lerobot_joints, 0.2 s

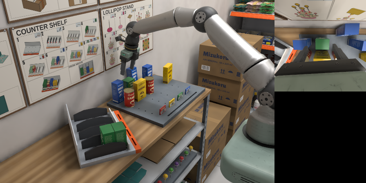R joints 19 54 26 59 -21 59 -2, 756 -75 171, 22 2 -97, 10 -99 0, 78. Torso joints 579. Base. Camera -77 885 688, 56 -69 -45, -79 -61 -3
{"j1.pos": 19.3, "j2.pos": 53.5, "j3.pos": 26.3, "j4.pos": 59.0, "j5.pos": -21.5, "j6.pos": 58.7, "j7.pos": -1.9, "grip.pos": 71, "t1.pos": 579.2, "forward.pos": 0.0, "left.pos": 0.0, "turn_left.pos": 0.0}

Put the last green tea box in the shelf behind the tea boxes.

{"j1.pos": 17.9, "j2.pos": 56.0, "j3.pos": 24.0, "j4.pos": 57.0, "j5.pos": -21.5, "j6.pos": 59.0, "j7.pos": 2.3, "grip.pos": 71, "t1.pos": 579.3, "forward.pos": 0.0, "left.pos": 0.0, "turn_left.pos": 0.0}
